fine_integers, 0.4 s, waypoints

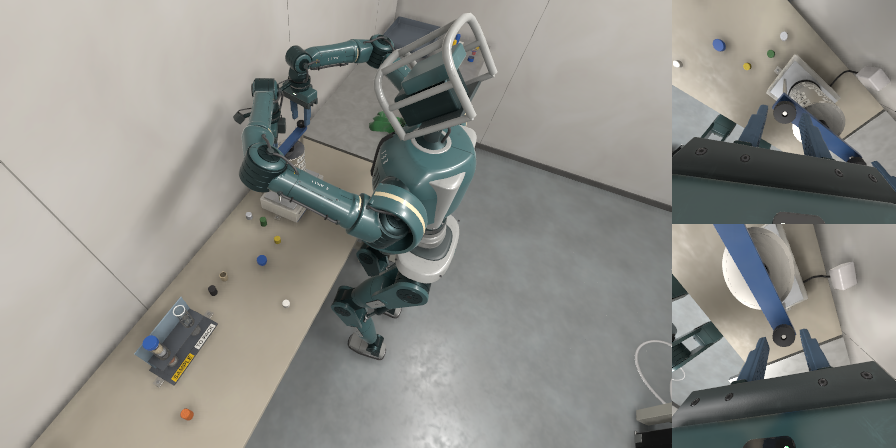R 478 -136 319, 0 0 -100, 97 -23 0, 44. L 480 41 318, -1 1 -100, 43 -90 -1, 44. Base. Camera -27 731 1085, 22 -55 -81, -90 -43 4
47788,-13592,31931,-24597,-19523,-4,4404,47972,4133,31807,-30565,-6985,60,4450,0,0,0

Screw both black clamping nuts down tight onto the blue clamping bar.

47719,-13520,31174,-13210,-28556,-80,4404,47884,4118,31064,-27829,-14307,35,4450,-93,31,0
